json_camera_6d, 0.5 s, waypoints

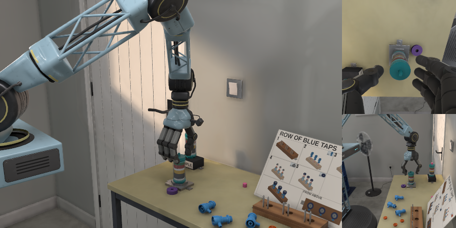R 32 146 1535, -1 97 24, -71 16 -69, 68, tips 0 -46 176, 30 44 178, 0 45 178, -30 44 178. Camera 1387, -2 -97 -25
{"arm": {"position": [0.032, 0.146, 1.535], "rotation": [0.709, 0.176, -0.683, -0.705, 0.164, -0.690], "gripper": 0.068, "thumb": [0.000, -0.046, 0.176], "index": [0.030, 0.044, 0.178], "middle": [0.000, 0.045, 0.178], "ring": [-0.030, 0.044, 0.178]}}

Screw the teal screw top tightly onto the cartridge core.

{"arm": {"position": [0.032, 0.147, 1.535], "rotation": [0.941, 0.094, -0.325, -0.338, 0.220, -0.915], "gripper": 0.062, "thumb": [0.000, -0.040, 0.175], "index": [0.030, 0.041, 0.178], "middle": [0.000, 0.041, 0.178], "ring": [-0.030, 0.040, 0.178]}}
